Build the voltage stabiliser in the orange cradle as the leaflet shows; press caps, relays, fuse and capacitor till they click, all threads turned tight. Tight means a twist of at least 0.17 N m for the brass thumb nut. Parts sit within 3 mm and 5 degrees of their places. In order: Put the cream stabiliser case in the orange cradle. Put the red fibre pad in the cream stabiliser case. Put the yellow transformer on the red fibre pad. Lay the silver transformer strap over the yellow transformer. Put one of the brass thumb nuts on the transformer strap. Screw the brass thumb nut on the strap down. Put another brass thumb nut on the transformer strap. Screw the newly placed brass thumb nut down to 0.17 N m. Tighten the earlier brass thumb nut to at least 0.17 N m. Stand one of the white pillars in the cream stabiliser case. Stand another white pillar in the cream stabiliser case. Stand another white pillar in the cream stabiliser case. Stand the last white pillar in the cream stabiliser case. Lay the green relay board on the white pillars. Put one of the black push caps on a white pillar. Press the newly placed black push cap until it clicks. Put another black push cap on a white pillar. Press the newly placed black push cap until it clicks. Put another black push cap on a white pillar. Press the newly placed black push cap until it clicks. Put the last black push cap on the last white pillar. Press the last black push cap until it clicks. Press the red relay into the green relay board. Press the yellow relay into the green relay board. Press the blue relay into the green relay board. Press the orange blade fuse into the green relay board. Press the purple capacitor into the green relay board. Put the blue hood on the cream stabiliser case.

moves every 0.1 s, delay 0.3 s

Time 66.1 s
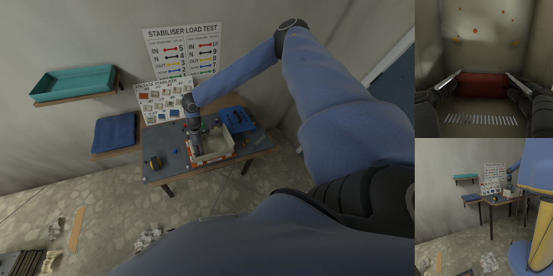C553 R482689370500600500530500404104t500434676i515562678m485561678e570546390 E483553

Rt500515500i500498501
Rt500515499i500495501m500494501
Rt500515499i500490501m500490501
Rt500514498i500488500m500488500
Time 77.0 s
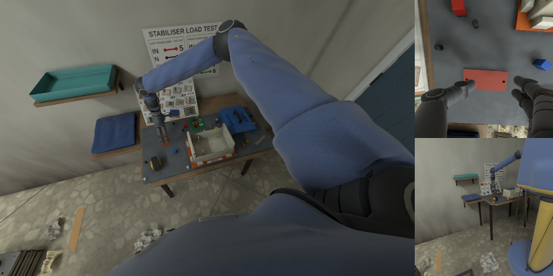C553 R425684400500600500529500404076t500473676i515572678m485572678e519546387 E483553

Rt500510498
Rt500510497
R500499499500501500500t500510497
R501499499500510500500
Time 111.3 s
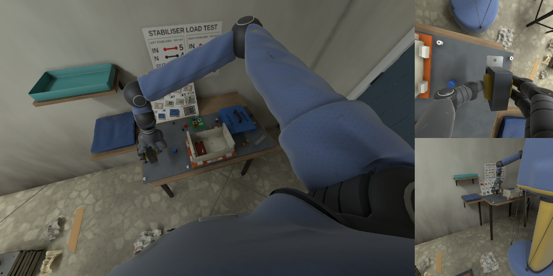C553 R429661349489599495410488457050t500490675i515563680m485563680e532544390 E483553

R545484517500503500500e554491501
R549491518500503501500e560497499
R551495520499503501500e562500496
R552496521499503501500e563500493
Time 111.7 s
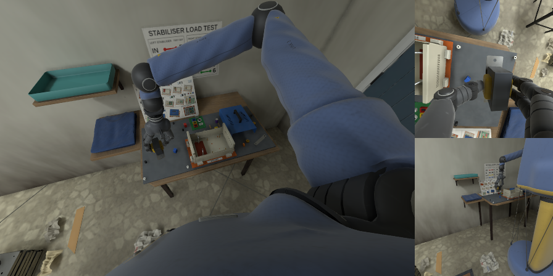C553 R442649354489599495409488460050t500490675i515563680m485563680e546536390 E483553

R551496520500503500500e561500491
R551496520500503500500e562503489
R550496519500503501500e560502485
R549497518500503501500e559502483
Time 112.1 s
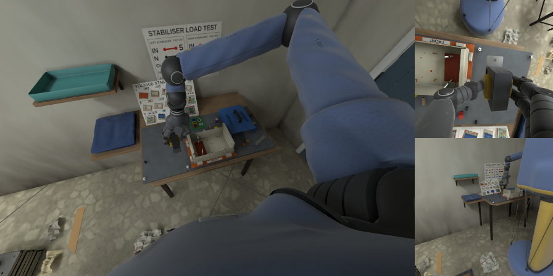C553 R464649362488599496407488464050t500490675i515563680m485563680e570534389 E483553

R542502515499503500500e549507485
R534508513500503500500e539509487
R522518509
R514523505500501501500e518515494
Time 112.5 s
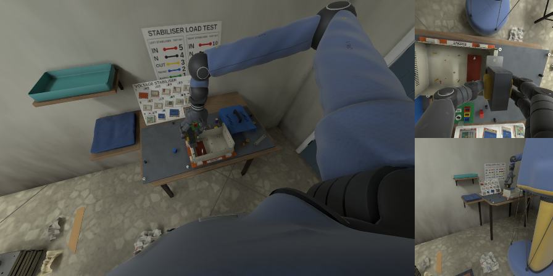C553 R485650371488599496406488468050t500490675i515563680m485563680e594535383 E483553

R507520502
R502514500
R500505498
hold
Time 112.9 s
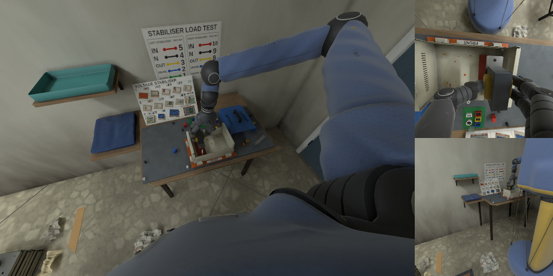C553 R494659375488599497405488471050t500490675i515563680m485563680e605540380 E483553

hold
hold
hold
hold
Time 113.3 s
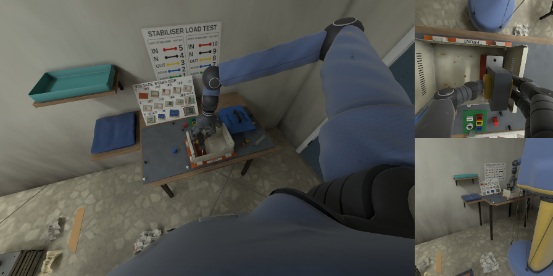C553 R495663375488599497405488471050t500490675i515563680m485563680e605543380 E483553

hold
hold
R499495498
hold
hold
R499496499499500502500
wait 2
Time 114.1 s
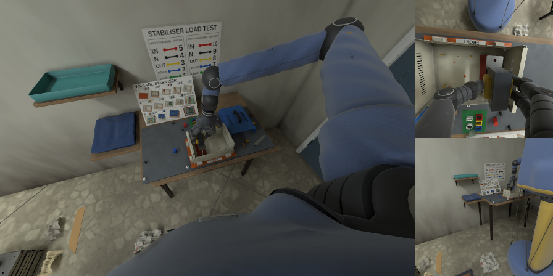C553 R495663375488599497405488471050t500490675i515563680m485563680e605543380 E483553

hold
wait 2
R499497498
R499498498500500502500
R499499498
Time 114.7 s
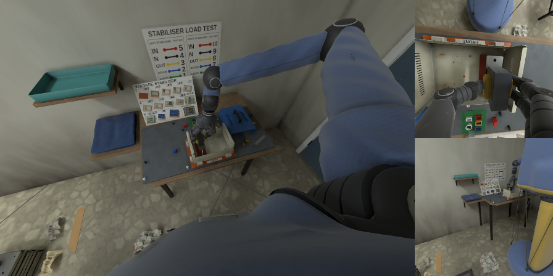C553 R494663375487599496405487471050t500490675i515563680m485563680e606544380 E483553

R500499499
R500500499
R500500499
R500499498
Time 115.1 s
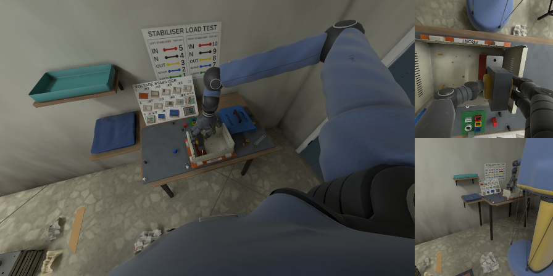C553 R494664375486599496405486471050t500490675i515563680m485563680e606545380 E483553

R499499499
R499499499
R500499499
hold
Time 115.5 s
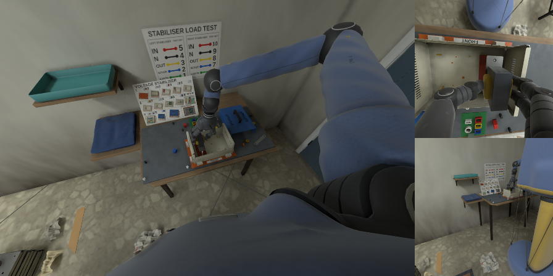C553 R494666374486599496405486471050t500490675i515563680m485563680e606546380 E483553

hold
hold
R499503499
R499513499
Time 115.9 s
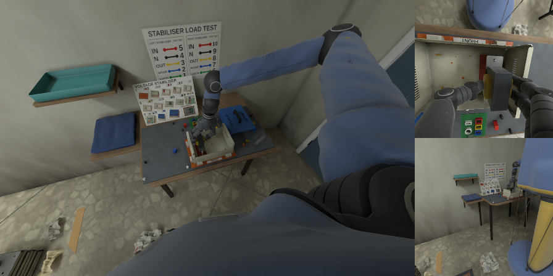C553 R494668375486599496405486471050t500490675i515563680m485563680e606547380 E483553

R499519498
R499520499e497513501
R499520499e498510500
R500519498
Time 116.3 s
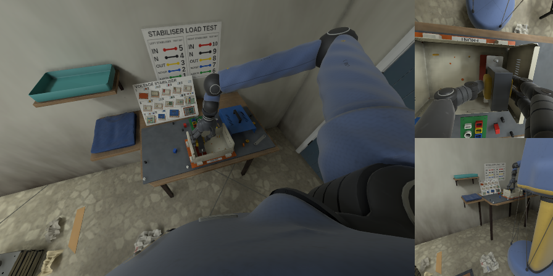C553 R494672375487599496405486471050t500490675i515563680m485563680e606549380 E483553

R500513498
R500508498
R499504498
R499502499
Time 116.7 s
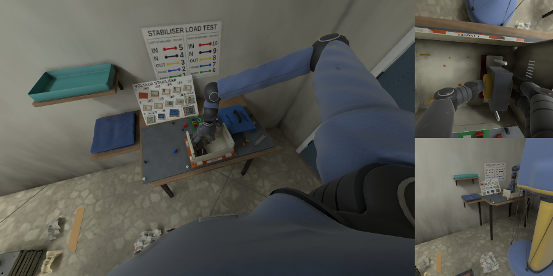C553 R494682375487599496405486471050t500490675i515563680m485563680e604554381 E483553

hold
hold
Rt500489500i500507500m500507500
Rt500491498i500510500m500510500
